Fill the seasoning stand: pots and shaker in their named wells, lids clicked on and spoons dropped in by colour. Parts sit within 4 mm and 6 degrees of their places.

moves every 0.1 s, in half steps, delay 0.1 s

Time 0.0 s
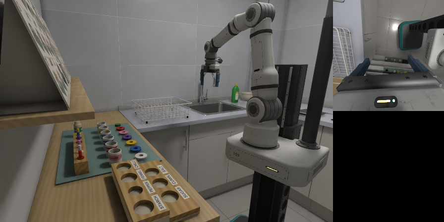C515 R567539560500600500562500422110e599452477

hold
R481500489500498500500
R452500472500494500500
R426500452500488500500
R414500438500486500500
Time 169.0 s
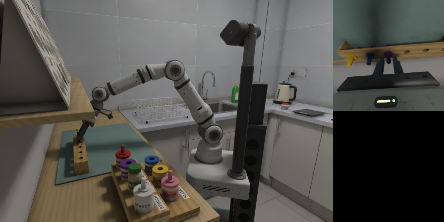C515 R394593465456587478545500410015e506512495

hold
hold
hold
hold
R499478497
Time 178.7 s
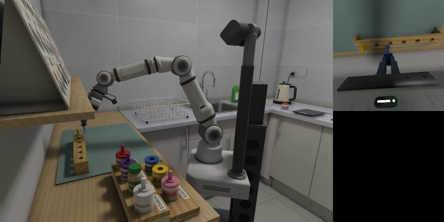C515 R404572467455586478544500410011e523503498

R593500442
R593502442
R592502440
R592502440
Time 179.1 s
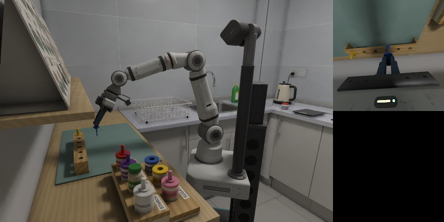C515 R424572455455586478544500410011e538498498

R593502442
R593502442
R593502442
R591502441
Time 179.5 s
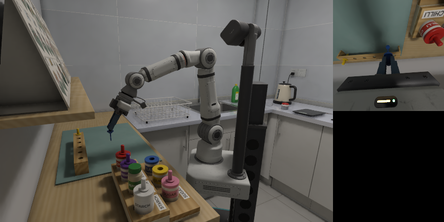C515 R443572443455586478544500410011e550496500

R591502441
R591502441
R593504442499500497500
R593504442
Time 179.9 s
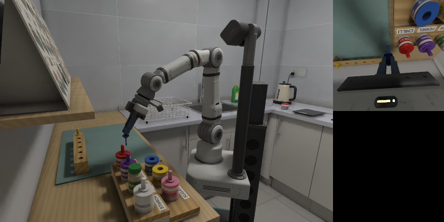C515 R462572431455586478544500410011e557495503

R590506443
R583506446
R565508458
R544508472
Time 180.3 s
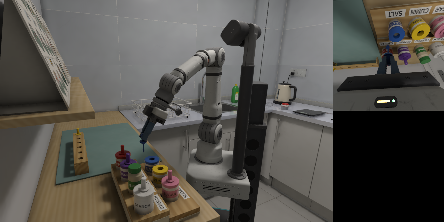C515 R481574420455586478544500410011e560495505

R522506486
hold
hold
hold
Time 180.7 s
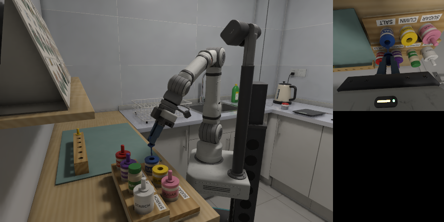C515 R485575417456587478544500410011e560495504

R500500500
R500502500
R502510501
R502520501
R500538500
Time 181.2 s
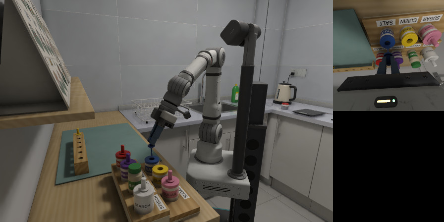C515 R485577417456587478545500410011e559495504

R500552500
R500554500
R500546500500500500517
R500528500
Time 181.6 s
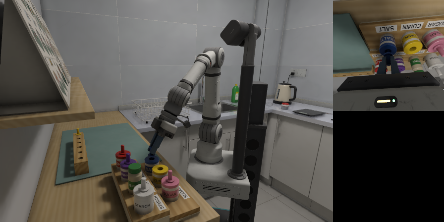C515 R485587417456587478544500410011e557495500

R500512500
R500502500
hold
hold
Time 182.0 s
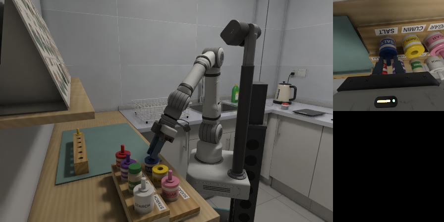C515 R485589417456587478545500410028e557496500

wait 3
R499472502
R497444505
R488428511
R478432519500500500503
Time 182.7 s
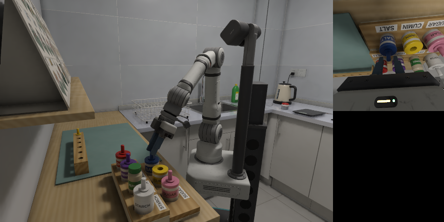C515 R485581418455587478545500410028e559495503

R461458529
R446484543
R428504555
R414508565
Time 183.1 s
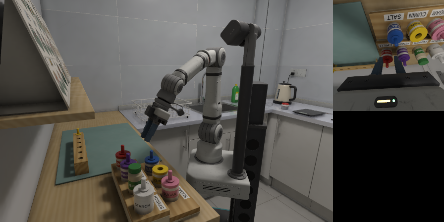C515 R475574425456587478544499410031e559495505

R408508570
R407508572
R410510571
R408510570
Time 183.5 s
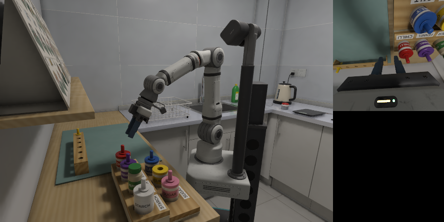C515 R456576439456587477545499410031e554496502

R408510570
R408508570
R410508571
R410510571
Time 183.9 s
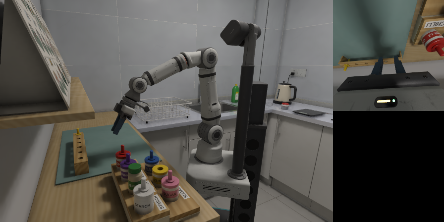C515 R437578454456587477544499410031e543497500

R408510570
R408510570501500503500
R408508570
R410508571
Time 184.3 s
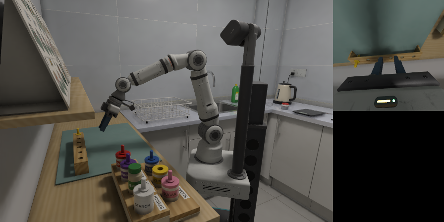C515 R418580468456587477545499411031e529501500

R408508570
R410510571
R411510570
R416508566
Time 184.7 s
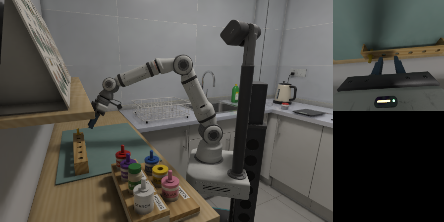C515 R399582483456587477545499411031e512508503

R433506551
R455504534
R479500517
R494500505
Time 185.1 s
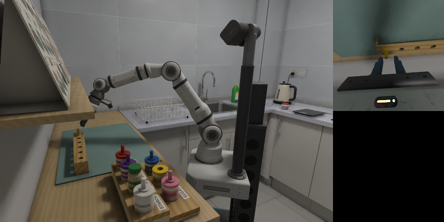C515 R386584493456587477545499410031e503513506

hold
R500500500
R498504499
R486530493
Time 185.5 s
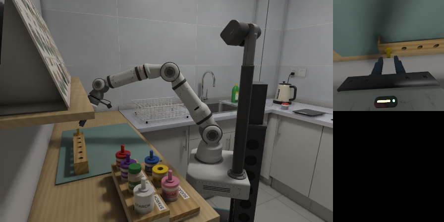C515 R386584493455587478544500410031e503513506

R476554486500500500469
R475552487
R486530493
R495508497
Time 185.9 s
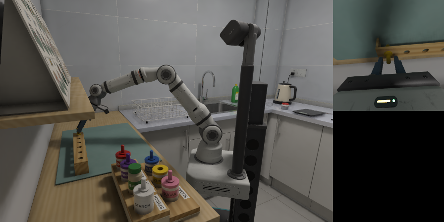C515 R382593491455587478544500410025e498518505

hold
R500500500
hold
hold
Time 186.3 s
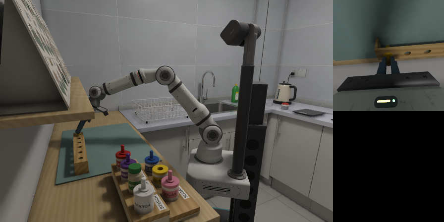C515 R381593491455586478544500410011e497518505

hold
R500472500
R501440498
R504408498
R510396492
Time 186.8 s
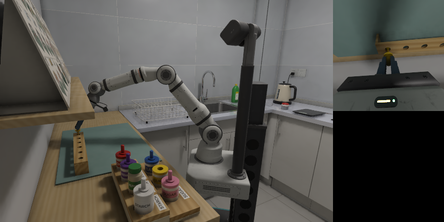C515 R381583490455587478544500410011e499516505

R526396479
R545408463
R566430446
R580454433
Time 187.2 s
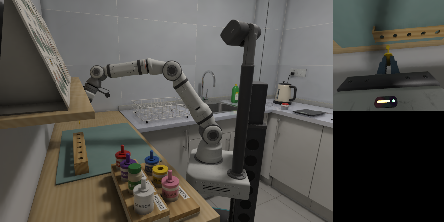C515 R390564483455586478544500410011e509509503

R588476429
R589490427
R590502426
R591506424
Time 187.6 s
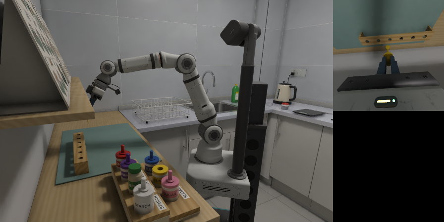C515 R408561468455586478544500410011e526502499

R593508425
R591506427
R590508426
R590508426
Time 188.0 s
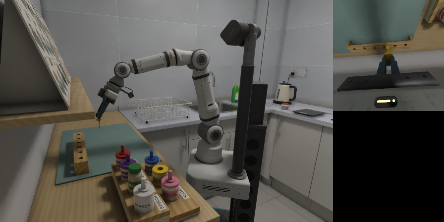C515 R428563453455586478544500410011e540498498

R590508426
R590506426
R590508426
R590508426
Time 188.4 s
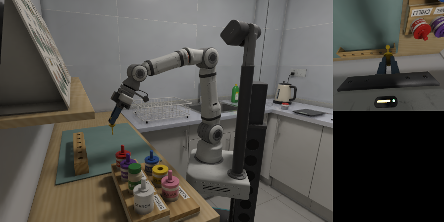C515 R447564437455586478544500410011e550496500

R590506426
R591506424
R591508424499500497500
R590510426
